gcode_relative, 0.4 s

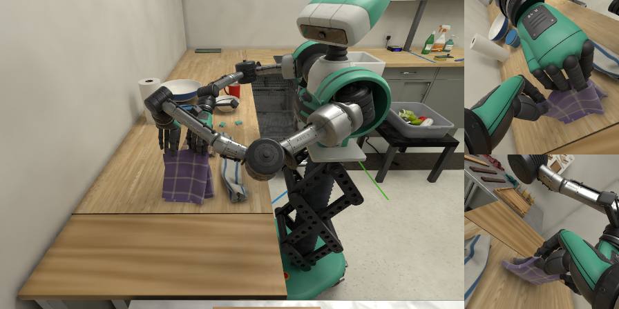R 456 152 1081, 14 33 -93, -1 94 33, 1, tips 15 36 125, 23 52 126, 4 52 127, -12 48 122, -28 49 109. L 554 157 1082, 9 21 -97, -1 98 21, 0, tips 14 -37 125, 18 -52 126, 4 -51 125, -12 -47 122, -28 -49 109. Base. Camera 337 856 1557, 2 -82 -57, -100 -2 -1

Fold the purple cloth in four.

T1 G91 G1 X0.0 Y-25.8 Z-16.0 A1.3 B-0.2 C-0.2 S0.0
T2 G91 G1 X0.2 Y-26.1 Z-16.2 A0.7 B-0.5 C-0.2 S0.0
